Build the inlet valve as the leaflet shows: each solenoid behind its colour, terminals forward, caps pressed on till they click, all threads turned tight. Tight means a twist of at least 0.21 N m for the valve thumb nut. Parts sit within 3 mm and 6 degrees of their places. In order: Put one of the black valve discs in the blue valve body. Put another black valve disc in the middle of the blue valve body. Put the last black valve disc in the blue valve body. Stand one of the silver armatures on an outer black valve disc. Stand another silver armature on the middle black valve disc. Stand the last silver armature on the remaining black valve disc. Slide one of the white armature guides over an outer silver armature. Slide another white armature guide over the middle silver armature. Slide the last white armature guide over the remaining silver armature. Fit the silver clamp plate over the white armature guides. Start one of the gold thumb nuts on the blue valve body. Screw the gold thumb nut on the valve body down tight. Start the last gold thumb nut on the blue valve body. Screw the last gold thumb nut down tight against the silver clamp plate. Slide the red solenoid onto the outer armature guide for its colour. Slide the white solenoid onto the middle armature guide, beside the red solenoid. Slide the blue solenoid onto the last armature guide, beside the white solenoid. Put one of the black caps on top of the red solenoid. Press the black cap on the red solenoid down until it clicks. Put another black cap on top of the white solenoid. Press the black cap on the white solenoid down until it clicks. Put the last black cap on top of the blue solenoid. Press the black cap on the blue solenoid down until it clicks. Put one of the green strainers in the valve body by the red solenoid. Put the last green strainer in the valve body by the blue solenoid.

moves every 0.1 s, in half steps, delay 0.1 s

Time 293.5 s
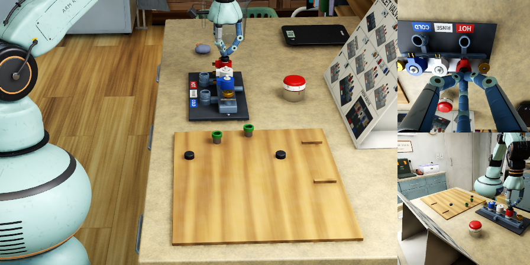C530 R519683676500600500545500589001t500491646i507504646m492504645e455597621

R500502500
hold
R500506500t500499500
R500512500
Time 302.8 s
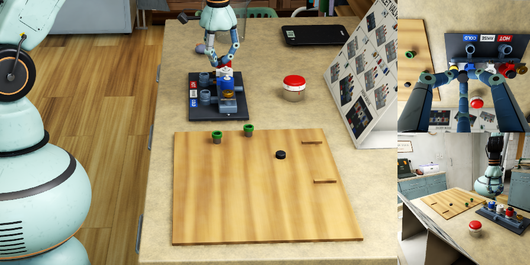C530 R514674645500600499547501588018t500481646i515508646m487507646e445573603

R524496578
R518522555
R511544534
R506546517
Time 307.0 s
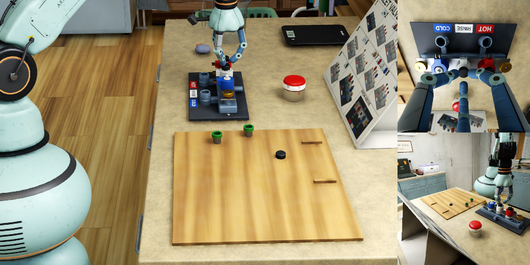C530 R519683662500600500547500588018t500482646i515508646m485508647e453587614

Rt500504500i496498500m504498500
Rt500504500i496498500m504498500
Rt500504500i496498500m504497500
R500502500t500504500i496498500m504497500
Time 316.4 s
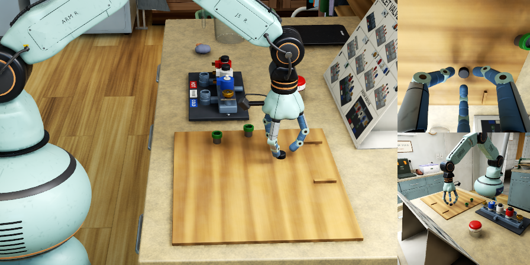C530 R549704578500600500547500588038t500472646i524514646m477513647e475593577

R500516500t500504500i496498500m505497500
R500508500t500505500i496498500m505497500
Ri496498500m505497500
Rt500505500i496497500m505497500
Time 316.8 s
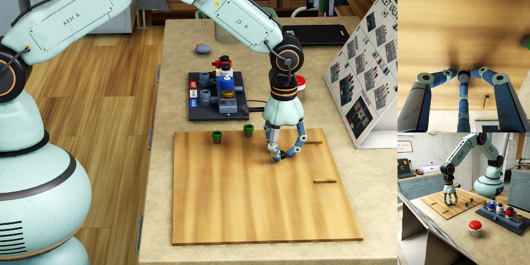C530 R549707578500600500547500588027t500478646i520512646m482510647e477595577

Rt500505500i496497500m505497500
Rt500505500i496497500m505497500
Rt500502499i497499499m503498498
R500500500t500506496i491495495m510495494
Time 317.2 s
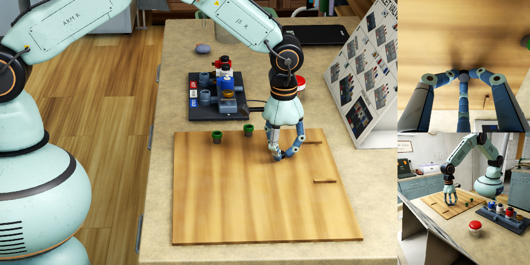C530 R549706578500600500547500588020t500482647i517510647m485508648e477595577

R497488500t500511494i485491491m515491490
R499468501t500513494i484490491m516491491
R496446510
R492432523
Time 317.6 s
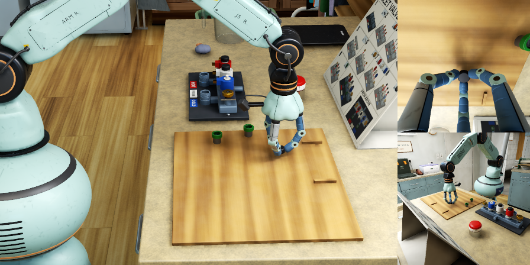C530 R549702578500600500547500588018t500482646i516509646m487507646e475593577

R479434550500502500500
R468448575
R461456593
R458462602
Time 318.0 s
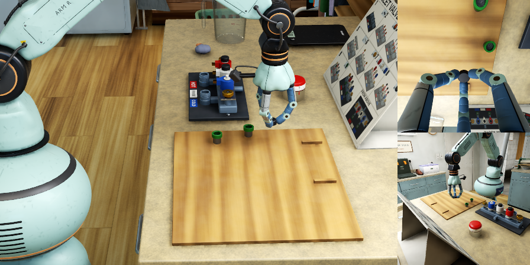C530 R543689591500600500548500588018t500482646i516509646m487507646e468584582

R456464603
R456462606
R456464606
R456464606501502501500
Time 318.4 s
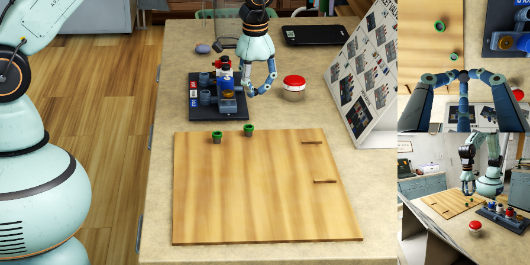C530 R534680614501600499548500588018t500482646i516509646m487507646e459579592

R456464603
R456466600
R461474593
R468490578
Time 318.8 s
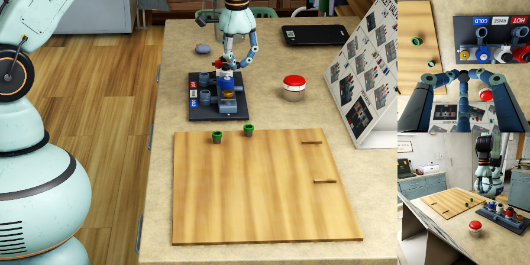C530 R524673636500600499549500587018t500482646i516509646m487507646e452576600

R479520555
R487542533
R496546516
R499538504
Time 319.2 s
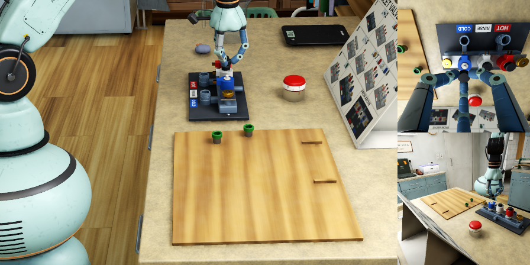C530 R519678647500600499549501587018t500482646i516509646m487507646e451579606

R500522500
hold
hold
hold
hold
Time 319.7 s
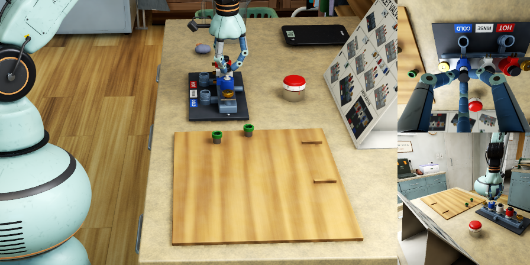C530 R519682647500600500549500587018t500482646i516509646m487507646e452581607

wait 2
R500514500i484491491m514491492
R503526500
R503528500
R501520499
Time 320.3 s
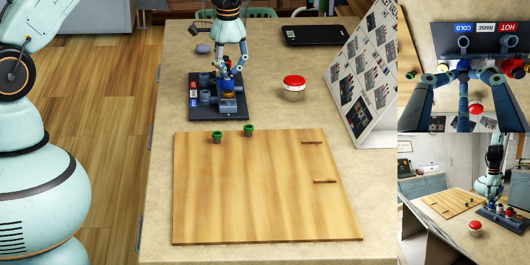C530 R520686647500600500549500587018t500482646i516509646m487507646e453582608

R500510500501500499500
hold
R500502500
hold
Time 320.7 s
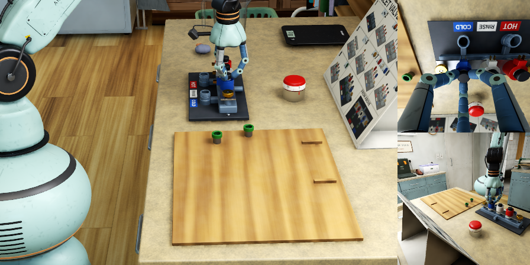C530 R520687647500600500549500587018t500482646i515509646m487507646e453583608

Rt500509496i489492494m511494494
R500500500t500503498i496497498m504498498
R500496500t500499500i501501500m499501500
Rt500497500i503502500m497502500
Rt500496500i503502500m496502500
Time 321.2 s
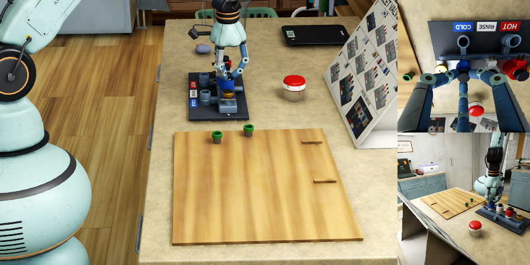C530 R520687647500600500549500587021t500481646i517510646m485508646e453583608

hold
R500498500m496502500
R500492500i501500500m497502500
R500486500t500499500i501500500m497502500
